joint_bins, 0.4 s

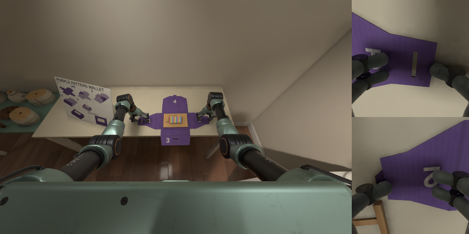R joints 34 -1 49 3 -83 -91, 588 -215 19, 0 6 -100, -1 100 6, 49, tips 0 -31 132, 12 35 135, -12 35 135. L joints 34 6 48 16 -82 -95, 582 255 10, 0 -19 -98, -2 98 -19, 52, tips 0 34 133, 12 -35 135, -12 -35 135. Torso joints 797. Base. Head 0 57. Camera 124 1 765, 54 0 -84, 0 -100 0

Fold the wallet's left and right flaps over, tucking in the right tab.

131 145 125 163 125 115 109 128 123 130 128 128 128 128 128 128 128 128 129 128 128 128 108 128 131 128 128 128 128 128 128 128 128 128 128 128 128 128
